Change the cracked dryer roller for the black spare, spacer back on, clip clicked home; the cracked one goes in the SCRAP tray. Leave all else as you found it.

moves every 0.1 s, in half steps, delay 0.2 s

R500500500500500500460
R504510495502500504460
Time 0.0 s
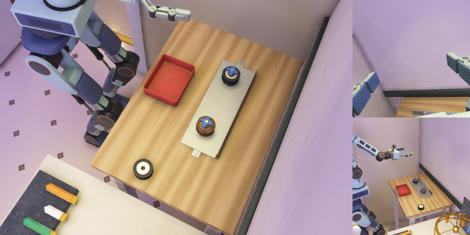C564 R512639395598507482482502402138e395587463

R510524485502502508460
R522546473503504514460
R528564463506506520460
R528576455509508525471
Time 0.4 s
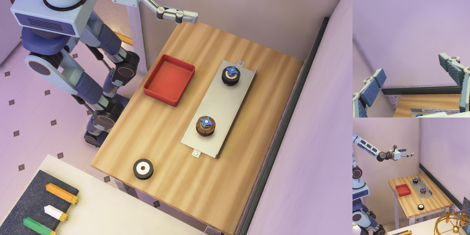C564 R514643393598511482481502402108e397587462

R527582452508510528500
R526588450509510529500
R525586453509508529500
R519586454509510529500
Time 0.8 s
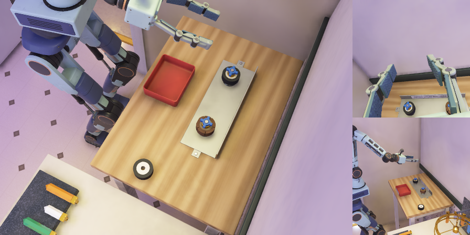C564 R521663381591533477474504403072e420587457

R514588454507510530500
R511586456508510532500
R508582455510510531500
R503580458510510531500
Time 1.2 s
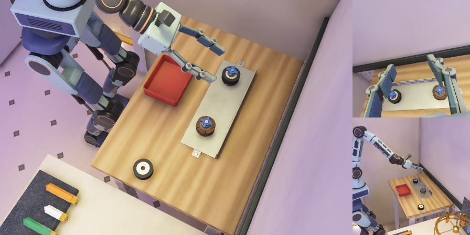C564 R525682371580555475467504406072e438591452

R500578462508510532500
R497572465507510530500e571538489
R495564469508510528500
R493550474506508524500
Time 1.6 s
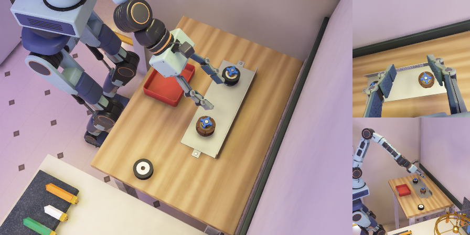C564 R525700362562574475460502408072e453599447

R495536482504506516500
R497518490502504508500
R496506497
hold
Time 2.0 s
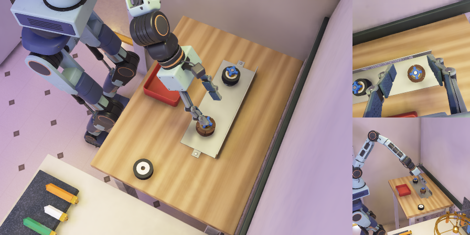C564 R524708358551582475456500410072e462604446

R500500500
hold
hold
R501514502500500500484
R501530502501498502500
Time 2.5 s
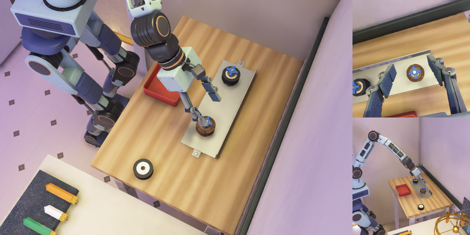C564 R524708358551582475456500410072e462604446

R501548502
R501560502
R499562503
R499554503
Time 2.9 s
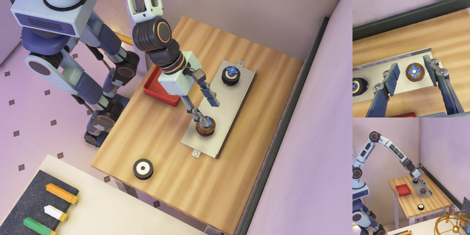C564 R524714359551583476457500410056e464607444

R498538501
R498526501
R500514500
hold
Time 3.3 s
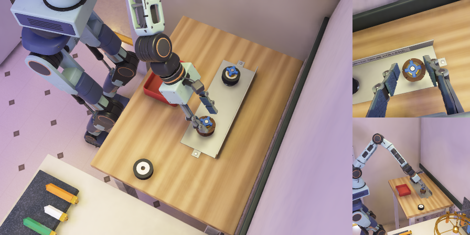C564 R524726359551583476457500410056e468611440

hold
hold
R500500500500498500460
R500500500500498500460
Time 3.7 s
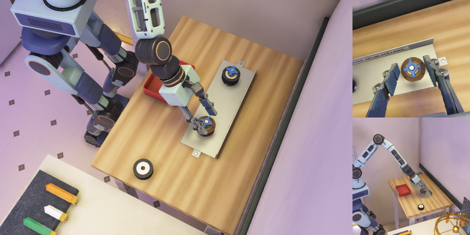C564 R524727359551583476457500410056e468612439

R500500500500500500460
R500500500500500500460
R500500500500500500490
R500500500500500500490
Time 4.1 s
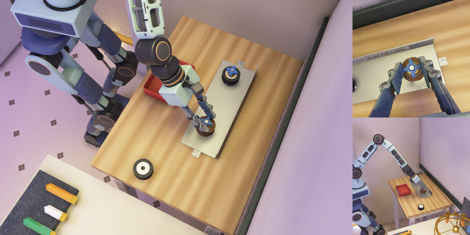C564 R524727359551583476457500410037e468612439

R500500500500500500490
hold
R500492500
R500480500e498492513
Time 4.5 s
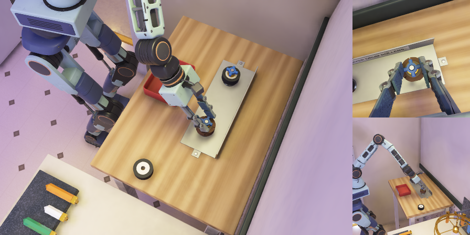C564 R524727359551583476457500410036e468612439

R500464500
R500450500
R498456501
R502474499
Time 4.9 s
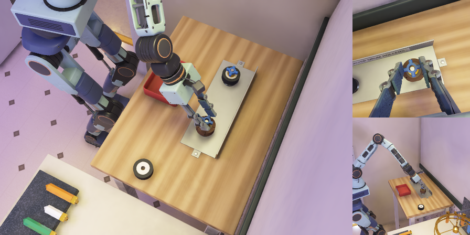C564 R524722359551583476457500410036e468611440

R500480500
R498490501
hold
hold
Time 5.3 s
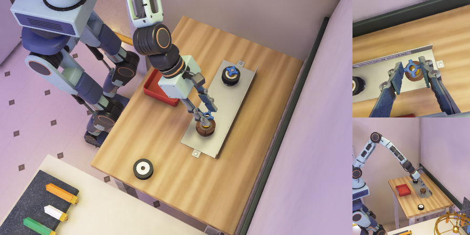C564 R524717359551583476457500409036e465607443

R485504497
R465510494
R442520488
R423530487
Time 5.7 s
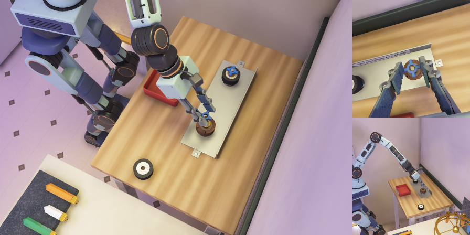C564 R521718359551583476457500410036e465607443

R410536484e484500470
R407538483e488506465
R407544483e492510459
R417548485e495516457
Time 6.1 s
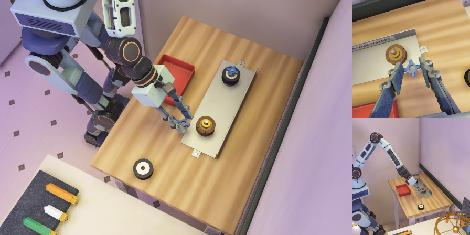C564 R502725355551582476457500410036e460607435

R435554489e504526457
R452556491
R475546495
R493532499
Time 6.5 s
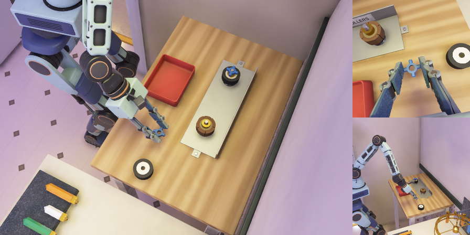C564 R487736352551582476457500409036e460612425

R501516502
R500504500
hold
hold
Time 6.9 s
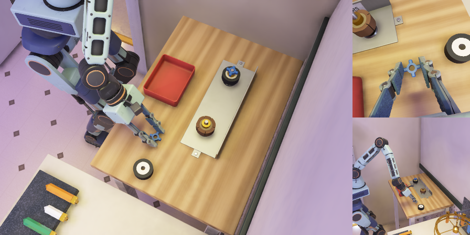C564 R486741352551583476457500410036e462614423

R500500500500500500513
hold
hold
hold
R500498500
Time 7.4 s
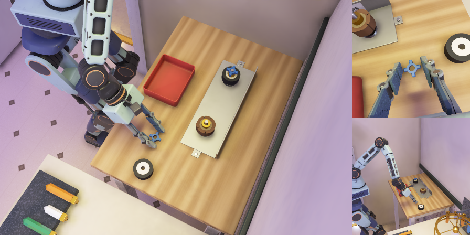C564 R486741352551583476457500410050e462614423

R502484499
R507468501
R530458505
R553452510
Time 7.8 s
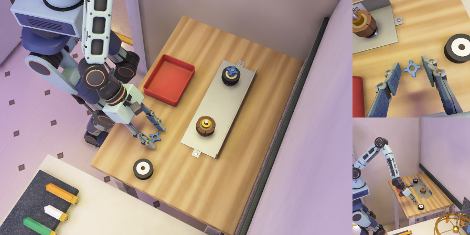C564 R486739352551583476457500410050e461613424

R573454513
R583460515
R590466516
R587470515e520500537
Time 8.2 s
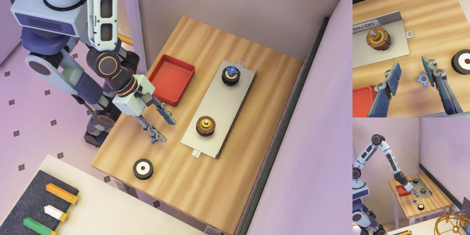C564 R496730354551583476457500410050e460608431

R584476514
R577486513
R558506510
R535524506
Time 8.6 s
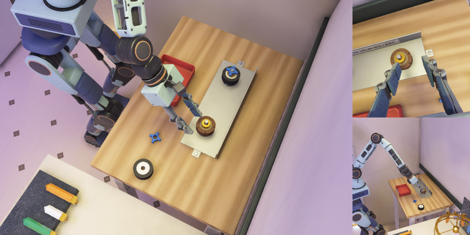C564 R515723357551583476457500410050e464608439

R515532503
R504530500
R500516500
hold
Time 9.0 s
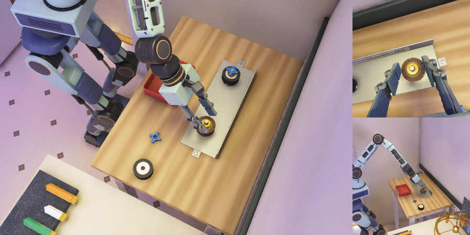C564 R524728359551583476457500410050e469612438

R498500501
hold
R500500500500500500460
R500500500500500500460
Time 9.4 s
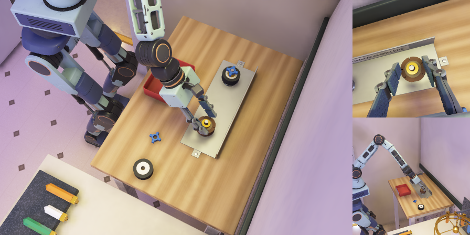C564 R524729359551583476457500410050e469612438

R500500500500500500460
R500500500500500500460
hold
hold
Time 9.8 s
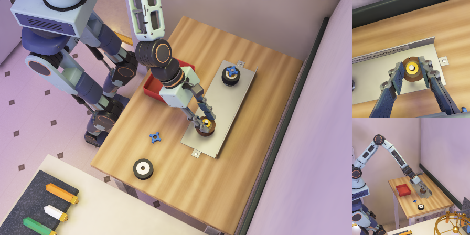C564 R524729359551583476457500410025e469612438

hold
hold
R500498500
R500480500
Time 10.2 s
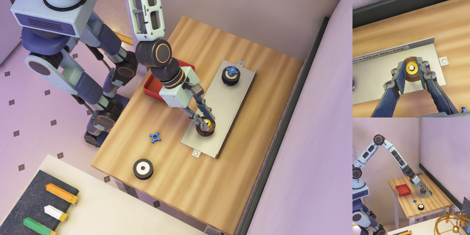C564 R524729359551583476457500410024e469612438

R497460499
R490454498
R480464497
R460492496
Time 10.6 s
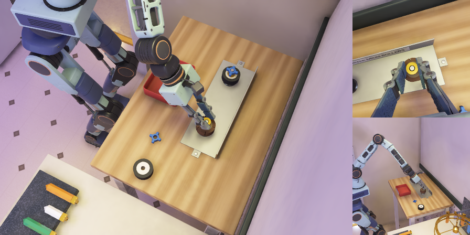C564 R523724359551583476457500410024e466609440

R435522493
R422544489e491504471
R425558490e504516464
R440566493
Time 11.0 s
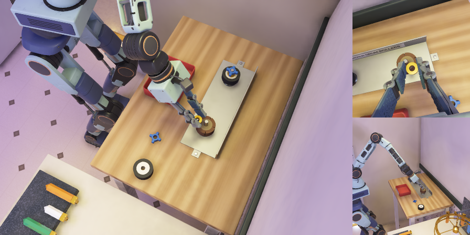C564 R515723358551583476457500410024e462607439

R456566494
R478554498
R493534499
R498518501
